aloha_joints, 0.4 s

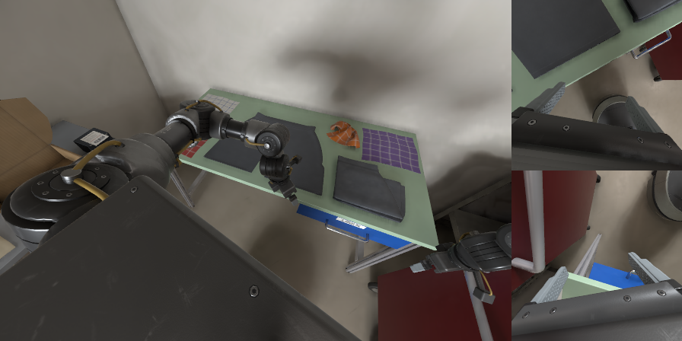R joints 73 43 -96 86 -71 -20 92, 541 -368 867, 11 -11 -99, -64 75 -15, 110. L joints 68 33 -86 115 -75 -36 -45, 485 158 919, 30 -17 -94, -49 -87 0, 110. Torso joints 833. Base. Head 35 52. Camera 112 43 1522, 50 35 -79, 57 -82 0
[1.184, 0.579, -1.501, 2.008, -1.314, -0.620, -0.784, 1.00, 1.273, 0.745, -1.677, 1.506, -1.240, -0.351, 1.600, 1.00, 0.833, 0.000, 0.000, 0.000, 0.612, 0.907]

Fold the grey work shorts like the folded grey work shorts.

[1.183, 0.580, -1.501, 2.007, -1.313, -0.620, -0.785, 1.00, 1.336, 0.697, -1.731, 1.581, -1.254, -0.508, 0.991, 1.00, 0.833, 0.000, 0.000, 0.000, 0.612, 0.907]
